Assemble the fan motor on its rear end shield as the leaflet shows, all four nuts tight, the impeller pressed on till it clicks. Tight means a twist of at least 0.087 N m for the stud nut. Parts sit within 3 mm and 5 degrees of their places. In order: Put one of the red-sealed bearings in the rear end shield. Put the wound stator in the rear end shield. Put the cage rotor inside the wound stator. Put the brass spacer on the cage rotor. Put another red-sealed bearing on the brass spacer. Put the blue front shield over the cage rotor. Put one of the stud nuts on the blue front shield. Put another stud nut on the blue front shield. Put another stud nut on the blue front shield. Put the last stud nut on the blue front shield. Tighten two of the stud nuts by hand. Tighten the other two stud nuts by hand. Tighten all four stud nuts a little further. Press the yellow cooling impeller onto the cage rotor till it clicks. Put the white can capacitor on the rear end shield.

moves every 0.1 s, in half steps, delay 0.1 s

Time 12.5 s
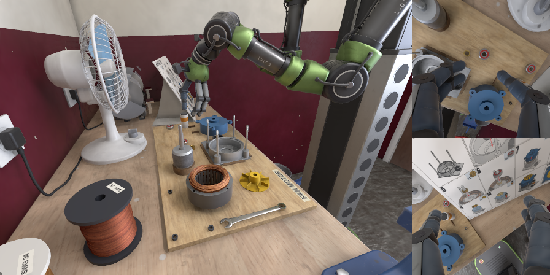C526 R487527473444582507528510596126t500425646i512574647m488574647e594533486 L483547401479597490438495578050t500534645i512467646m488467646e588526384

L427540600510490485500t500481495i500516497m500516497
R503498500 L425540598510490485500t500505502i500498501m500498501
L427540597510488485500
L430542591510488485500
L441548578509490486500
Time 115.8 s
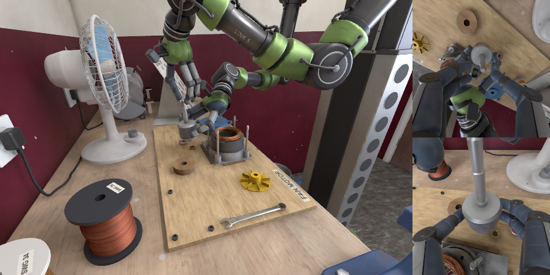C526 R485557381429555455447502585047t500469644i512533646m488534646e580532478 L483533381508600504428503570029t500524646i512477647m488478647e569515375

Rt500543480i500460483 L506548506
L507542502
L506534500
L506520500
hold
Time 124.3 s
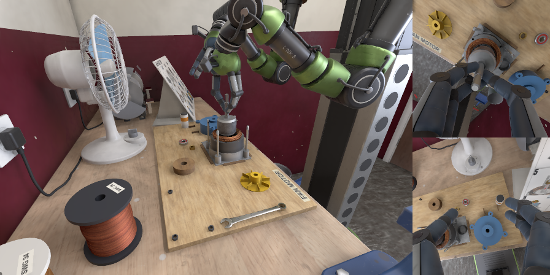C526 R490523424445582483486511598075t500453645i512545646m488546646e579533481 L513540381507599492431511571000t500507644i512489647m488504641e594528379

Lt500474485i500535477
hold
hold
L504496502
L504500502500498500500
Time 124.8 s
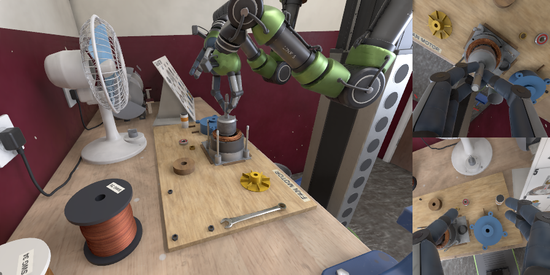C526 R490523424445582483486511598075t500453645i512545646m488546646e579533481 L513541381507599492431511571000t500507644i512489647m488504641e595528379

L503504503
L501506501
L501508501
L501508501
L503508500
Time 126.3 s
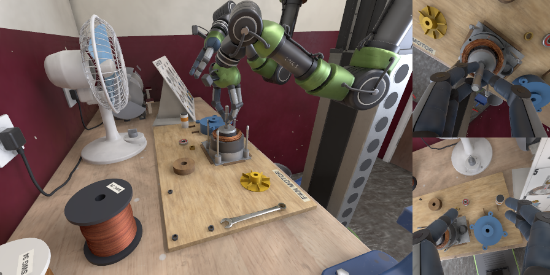C526 R490523424445582483486511598075t500453645i512545646m488546646e579533481 L513549381507599492430511571000t500507644i512489647m488504641e598530379

L501506501
L503506500
L503508500
L503508500
L503508500
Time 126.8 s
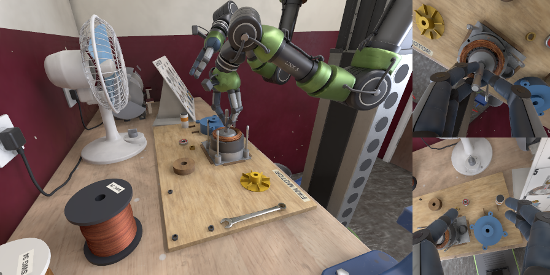C526 R490523424445582483486511598075t500453645i512545646m488546646e579533481 L513552381507599492430511571000t500507644i512489647m488504641e600530379

L503508500
L501508501t500475486i500536475m500513492
L501504501
hold
hold
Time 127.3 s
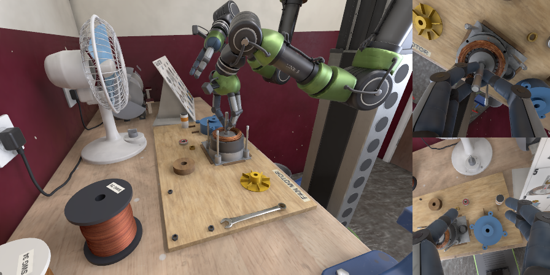C526 R490523424445582483486511598075t500453645i512545646m488546646e579533481 L513553381507599492430511571000t500507644i512489646m488504641e600530379

hold
L500494500
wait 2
L501496501
L501494501
hold
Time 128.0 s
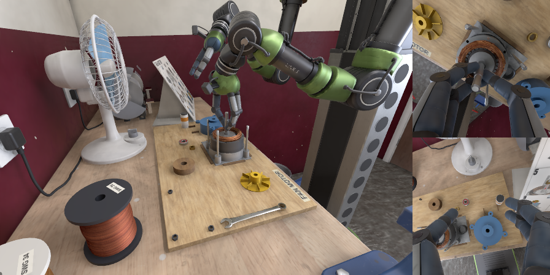C526 R490523424445582483486511598075t500453645i512545646m488546646e579533481 L513553381507599492430511571000t500507644i512489647m488504641e600530379

hold
hold
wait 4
L503498500t500479489i500530481m500511493
Lt500492497i500513495m500504498
Lt500501500i500499500m500499500
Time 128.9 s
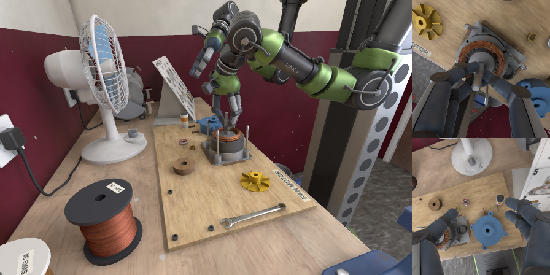C526 R490523424445582483486511598075t500453645i512545646m488546646e579533481 L513553381507599492430511571000t500508644i512489647m488504641e600530379

Lt500502500i500498500m500498500
Lt500503500i500497500m500497500
L501500501t500504499i500497499m500496499
Lt500511500i500490499m500483503
Lt500511500i500490499m500480504
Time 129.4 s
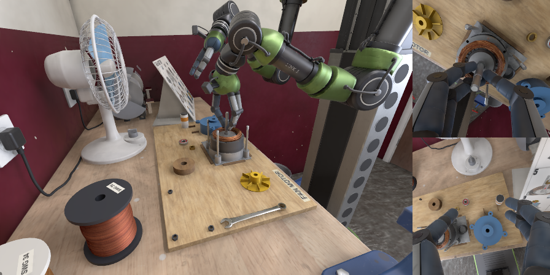C526 R490523424445582483486511598075t500453645i512545646m488546646e579533481 L513553381507599492430511571003t500512645i512485647m488500641e600530379

Lt500509501i500493500m500482504
Li500499500m500489502
Lm500494501
Lm500497501
Lm500498501
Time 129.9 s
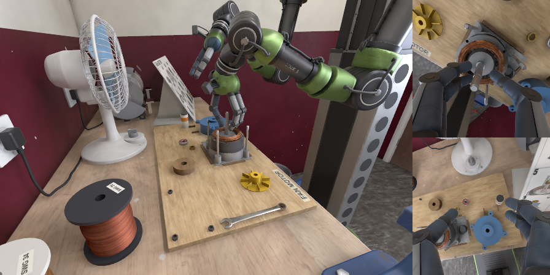C526 R490523424445582483486511598075t500453645i512545646m488546646e579533481 L513553381507599492430511571027t500522645i512478646m488479646e600530379

hold
R503498500
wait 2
L503482500
L503464500
L503442500
L500428500
L490420504501506499500
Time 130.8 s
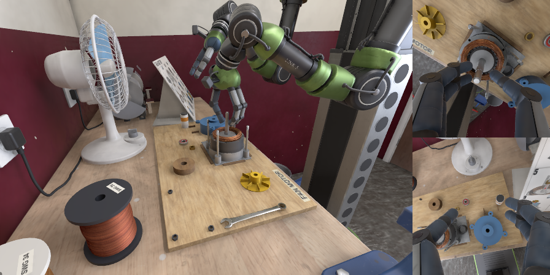C526 R490523424445582483486511598075t500453645i512545646m488546646e579533481 L513548381507599492430511571027t500523645i512478646m488478647e598530379

L479422506501514499500
L462450509504526502500
L449486513506536503500
L433520517507542502500
L422538519507544502500
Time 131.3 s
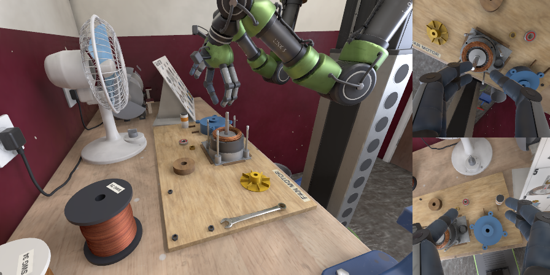C526 R490523424445582483486511598075t500453645i512545646m488546646e579533481 L507536382506600493440509579027t500523645i512478646m488478647e587525378

L420548520508544503500
L425558519507544504500
L436572517507542504500
L449584513507538504500
L467588509507532504500
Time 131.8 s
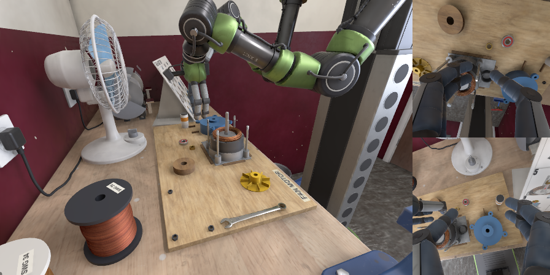C526 R490523424445582483486511598075t500453645i512545646m488546646e579533481 L490547386503600497469504595027t500523645i512478646m488478647e575519378

L483584505504526504500
L496570501503518503500
L501550501503512503500
L503528500
L503512500
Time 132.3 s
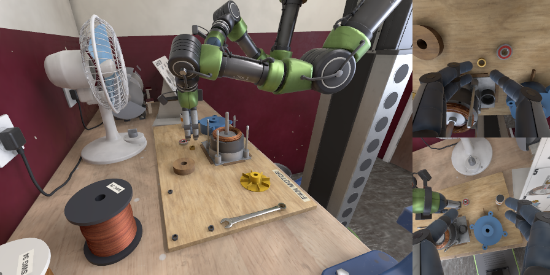C526 R490523424445582483486511598075t500453645i512545646m488546646e579533481 L485564388501600500487500599027t500523645i512478646m488478647e573518377

hold
hold
hold
Lt500503501i500497501m500497501
Lt500516504i500485504m500485504
Lt500534504i500467504m500466504
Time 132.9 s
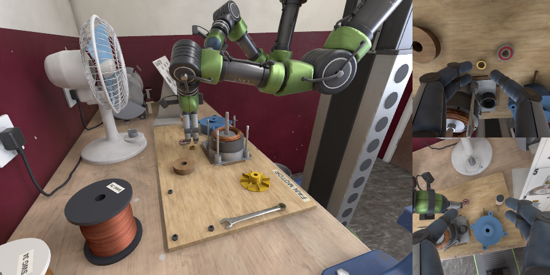C526 R490523424445582483486511598075t500453645i512545646m488546646e579533481 L485566388500600500488500599030t500524646i512477647m488477647e573518377

Lt500543501i500456500m500455500
Lt500538496i500462496m500461496
Li500476495m500477495
Li500489497
hold
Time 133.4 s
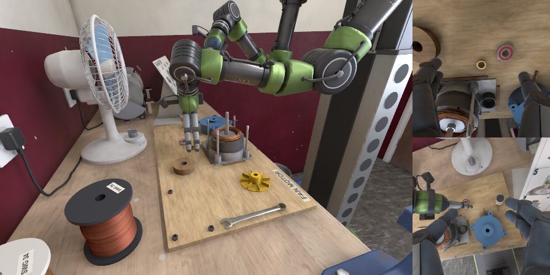C526 R490523424445582483486511598075t500453645i512545646m488546646e579533481 L485566388500600500488500599126t500573646i512428647m488428647e573518377

hold
Lt500492500i500509500m500508500
Lt500488500i500512500m500512500
Lt500488500i500512500m500511500
Lt500489500i500511500m500510500
Lt500489500i500511500m500511500
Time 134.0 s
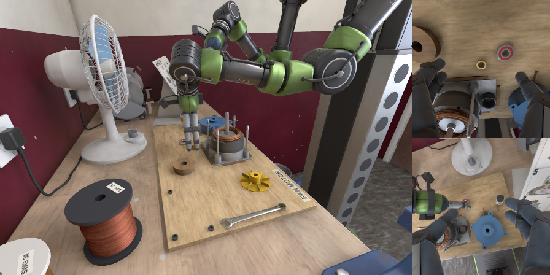C526 R490523424445582483486511598075t500453645i512545646m488546646e579533481 L485566388500600500488500599109t500564646i512437647m488437647e573518377

Lt500489500i500511500m500511500
Lt500497500i500502500m500502500
Lt500484500i500512500m500512500
Lt500498500i500502500m500501500
Lt500483499i500514500m500513500
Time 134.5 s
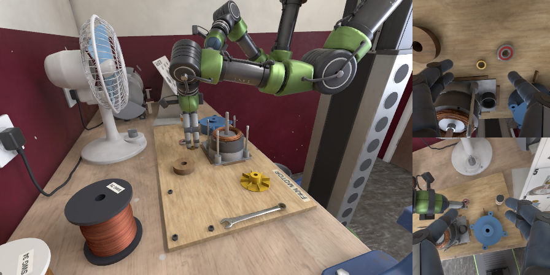C526 R490523424445582483486511598075t500453645i512545646m488546646e579533481 L485566388500600500488500599086t500551646i512449647m488448647e573518377

Lt500505500i500498500m500498500
hold
Lt500509500
Lm500498499
L503506500t500491493i500509492m500508494
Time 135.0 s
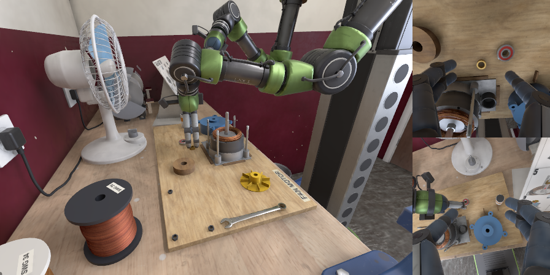C526 R490523424445582483486511598075t500453645i512545646m488546646e579533481 L485566388500600500488500599080t500549646i512452647m488452647e573518377

L503520500t500489491i500511490m500511491
L501530501500502500500t500487488i500513487m500513487
L500532500t500488488i500512489m500512488
L500524500t500488492i500511493m500511492
L501512499499500501500t500489495i500510496m500511496
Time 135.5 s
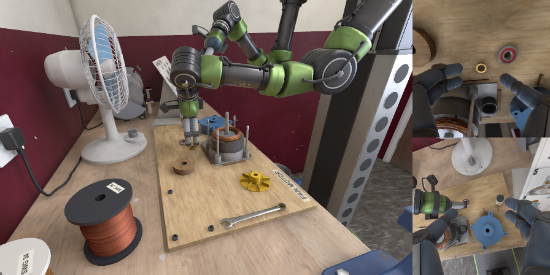C526 R490523424445582483486511598075t500453645i512545646m488546646e579533481 L485570388501600500489500599051t500535634i512467634m488467634e573518377

L503504500t500494499i500503499m500505499
Lt500494497i500508498m500505498
Lt500497500i500503500m500503500
Lt500493497i500505498m500506498
L501500501t500499501i500501501m500502501
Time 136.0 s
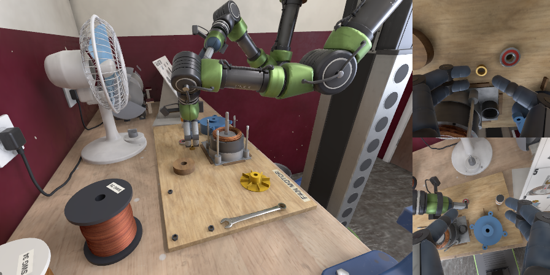C526 R490523424445582483486511598075t500453645i512545646m488546646e579533481 L485572388500600500489500599029t500524628i512478630m488477630e574518377

L500512500t500493497i500506498m500505498
L500524500t500502502i500499501m500499501
L501528499
L503526500t500504502
L503516500501500501500
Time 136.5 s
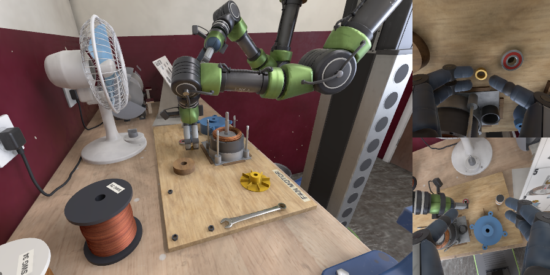C526 R490523424445582483486511598075t500453645i512545646m488546646e579533481 L485575388500600500489500599024t500521629i512480630m488480630e573518377

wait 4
L503502500
hold
L503504500
L503506500t500496500i500504500m500504500
Li500505500m500505500
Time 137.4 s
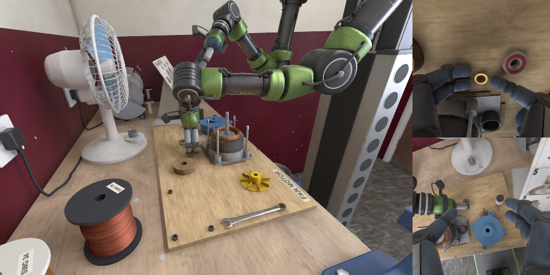C526 R490523424445582483486511598075t500453645i512545646m488546646e579533481 L485578388500600500489500599027t500522629i512478630m488479630e574518377

L501504499499500499500t500496501
L503502497t500496501i500505500m500505500
Lt500496501i500505500m500505500
Lt500496501m500505500
Lt500496500i500505500m500505500
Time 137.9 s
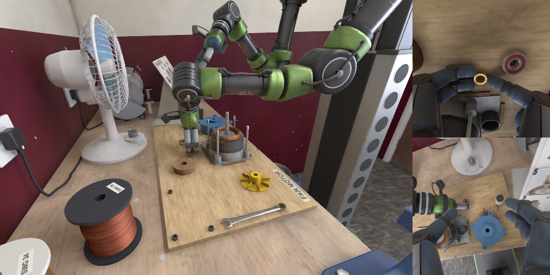C526 R490523424445582483486511598075t500453645i512545646m488546646e579533481 L485578388500600500489500599015t500517629i512485630m488485630e573518377

Lt500501500i500505500m500500499
Lt500501500i500505500m500500499
Lt500499500i500500499m500502499
Lt500496499i500500499m500504499
Lt500495498i500500498
